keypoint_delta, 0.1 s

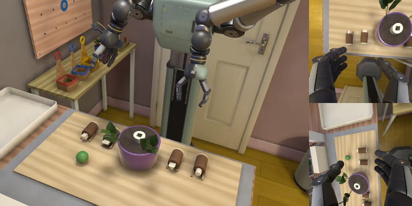R -192 541 1009, -40 91 -11, 36 26 90, 78, tips 0 -52 145, 23 44 146, 0 44 146, -23 44 146. L 187 617 884, -5 94 -32, -93 7 37, 76, tips 0 52 145, 23 -42 147, 0 -42 147, -23 -42 147. Base. Camera 901, 4 59 81, 100 -6 0

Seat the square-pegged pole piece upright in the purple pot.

R478565510527495472455488476t500500501i500498500m500498500r500498500 L485554492503494477487492484t500491500i500501500m500501500r500501500 B500500500
